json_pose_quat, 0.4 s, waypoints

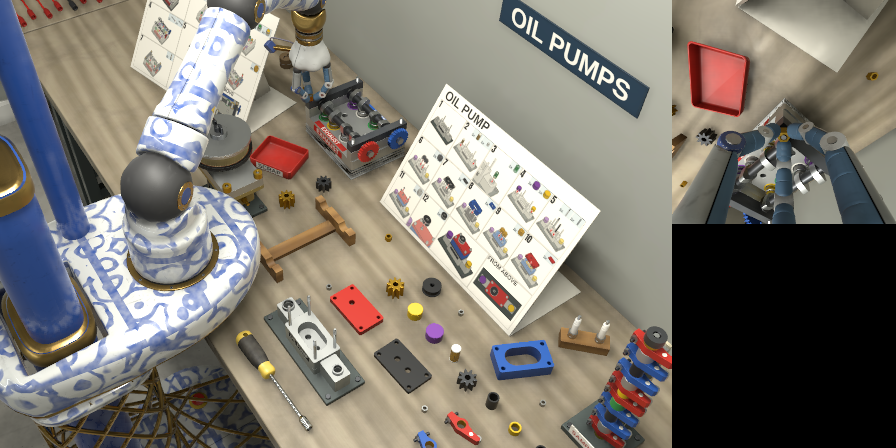R 551 325 116, 0 -1 -100, 97 22 -1, 10, tips 0 -13 147, 11 6 147, -12 7 147. Base. Camera -187 -869 1236, 38 55 -74, 83 -56 1
{"arm": {"position": [0.551, 0.325, 0.116], "rotation": [0.000, -0.623, -0.782, 0.003], "gripper": 0.010, "thumb": [0.000, -0.013, 0.147], "index": [0.011, 0.006, 0.147], "middle": [-0.012, 0.007, 0.147]}, "base": [0.000, 0.000, 0.000]}

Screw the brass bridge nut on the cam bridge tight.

{"arm": {"position": [0.551, 0.325, 0.118], "rotation": [-0.001, -0.359, -0.933, 0.003], "gripper": 0.021, "thumb": [0.000, -0.019, 0.147], "index": [0.016, 0.009, 0.146], "middle": [-0.017, 0.010, 0.146]}}
